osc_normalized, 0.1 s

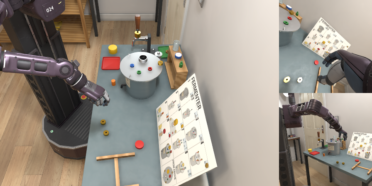R 494 -229 1007, 0 0 -100, 94 34 0, 34, tips 12 16 104, 20 63 105, 6 63 105, -8 34 55, -18 33 50. Base. Camera 906 -641 1722, -31 57 -76, 87 49 1

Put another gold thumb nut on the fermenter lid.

[-0.003, -0.005, -0.057, 0.000, 0.000, 0.000, 0.14, 0.000, 0.000, 0.000, 0.000, 0.000, 0.000, 0.000, 0.000, 0.000, 0.000, 0.000, 0.000, 0.000, 0.000, 0.000, 0.000, 0.000, 0.000]
